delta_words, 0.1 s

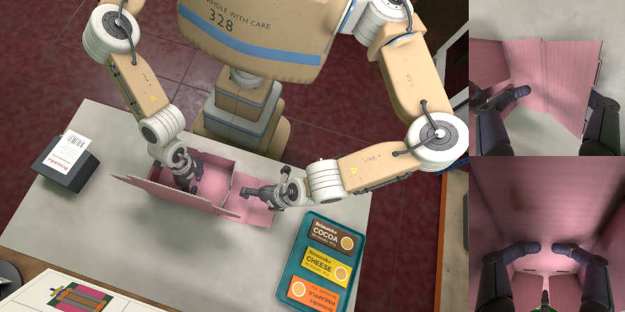R -55 856 236, 25 96 -9, 29 1 96, 14, tips 0 -16 126, 0 14 127. L 113 840 186, -35 93 11, 89 37 -27, 48, tips 0 32 131, 0 -32 133. Base. Camera 854, 6 93 36, 100 -6 0

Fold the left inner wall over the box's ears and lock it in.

R down 6 away 2 tipaway 0 open 9t500496504i500505504 L left 13 up 24 away 4 tipaway 2 tipleft 6 open 7t500505505i500496504
